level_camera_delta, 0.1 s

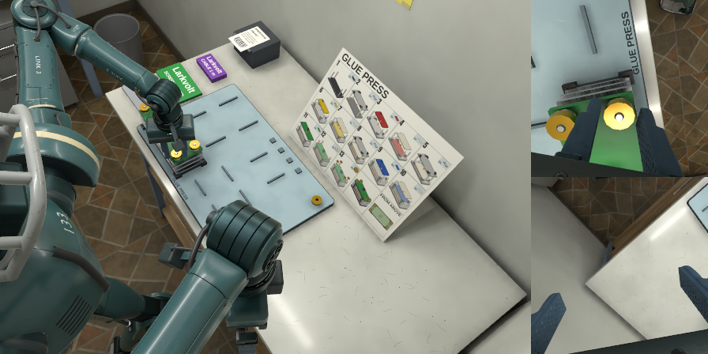R -4 617 195, 0 100 0, -7 0 100, 110. L -194 950 693, 0 100 0, -99 0 -14, 35. Base. Camera 1054, 3 84 55, 100 -4 0

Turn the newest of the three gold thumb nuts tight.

R500500500 L500500500500448500500 B500500500
